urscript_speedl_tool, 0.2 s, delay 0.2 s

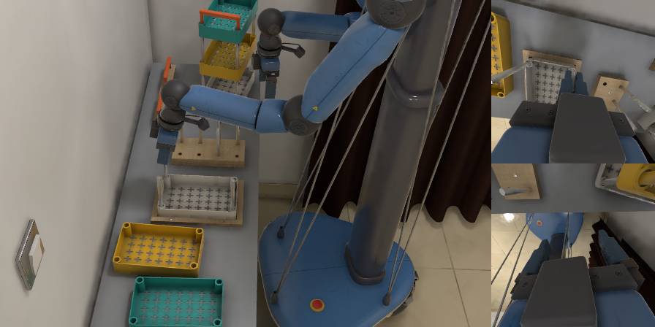R 95 1102 1454, 0 100 0, -14 0 99, 94. L -190 1149 1194, -21 98 0, 2 0 100, 9. Base. Camera 1264, 2 70 72, 100 -3 0

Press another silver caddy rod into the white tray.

speedl(in_tool([0.000, 0.000, 0.000, 0.00, 0.00, 0.00]), a=5) # right
rq_move(0) # right
speedl(in_tool([0.000, 0.000, 0.000, 0.00, 0.00, 0.00]), a=5) # left
rq_move(196) # left
set_base([0.000, 0.000, 0.00])
